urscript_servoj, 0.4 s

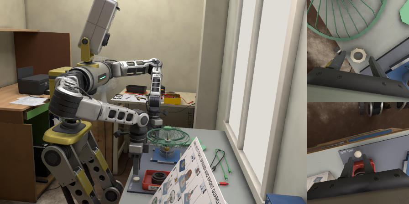R joints 96 70 -116 121 -99 71 -131, 353 -292 62, 0 0 -100, -5 100 0, 28. L joints 97 34 -126 117 -100 59 121, 351 132 23, 0 0 -100, 60 -80 0, 70. Torso joints 387. Base. Camera 544 -1234 579, -14 96 -25, 99 16 4
servoj([1.6783, 1.2145, -2.0295, 2.1078, -1.7243, 1.2472, -2.2809]) # right
rq_move(190) # right
servoj([1.7003, 0.5912, -2.1967, 2.0449, -1.7374, 1.0295, 2.1076]) # left
rq_move(93) # left
set_torso([0.387])
set_base([0.000, 0.000, 0.0000])

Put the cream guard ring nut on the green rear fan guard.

servoj([1.6801, 0.5850, -2.2030, 2.0331, -1.7580, 1.0191, 2.1136]) # left
set_base([0.000, 0.000, -0.0004])
